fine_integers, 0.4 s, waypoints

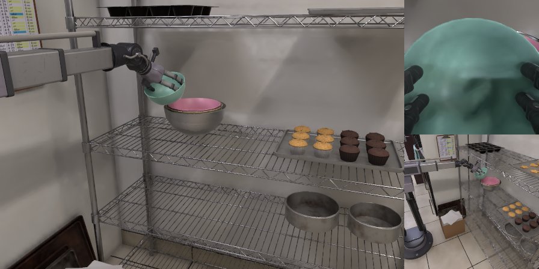R 175 961 199, 10 82 -56, 99 -12 0, 103, tips 18 -59 147, 18 60 147, -18 58 147, -18 -59 147. Camera 783 -200 448, -35 88 -32, 93 37 -1
17497,96145,19927,-17433,-15520,-9286,10314,1835,-5925,14667,1842,5989,14652,-1842,5848,14728,-1842,-5875,14722

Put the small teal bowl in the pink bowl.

23467,101789,17590,-18656,-15753,-8402,12581,1935,-7124,14466,1842,7095,14427,-1842,8048,13928,-1842,-7760,14118
